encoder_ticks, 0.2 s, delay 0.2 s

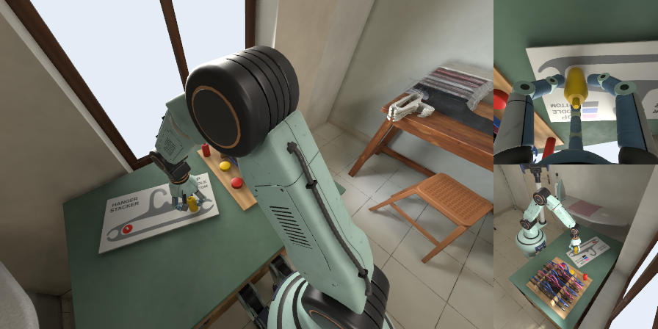R joints -15 23 106 -4 40 -22, 437 124 66, 0 0 -100, 77 64 0, 42, tips 0 -29 146, 25 14 146, -25 14 146. Torso joints 182. Base. Camera 40 163 668, 52 -40 -75, -61 -80 0
1876,2314,3253,2002,2509,1798,42,0,-29,146,25,14,146,-25,14,146,182,0,0,2048

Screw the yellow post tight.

1875,2315,3253,1999,2510,1215,42,0,-28,146,25,15,146,-25,15,146,182,0,0,2048
